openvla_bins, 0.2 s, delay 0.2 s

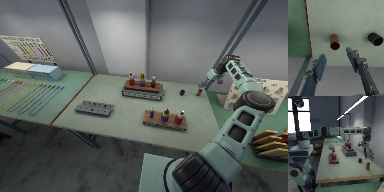R 528 -90 847, -4 46 89, -99 13 -11, 58. Base. Head 10 48. Camera 1554, 0 -67 -74

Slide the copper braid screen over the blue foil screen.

128 139 140 128 128 128 107 128 128 128 128 128
